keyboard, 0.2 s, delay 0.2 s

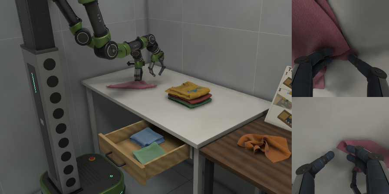R 42 603 1841, -7 100 3, -93 -6 -36, 26, tips 0 -22 145, 12 21 147, -12 21 146. L -79 678 1951, -3 99 -10, 26 11 96, 34, tips 0 25 145, 12 -26 147, -12 -26 146. Base. Camera 1479, -2 38 92, 100 5 0

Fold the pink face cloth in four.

L> r1 s3 z28 thumb 0 4 0 index 0 -3 0 middle 0 -3 1
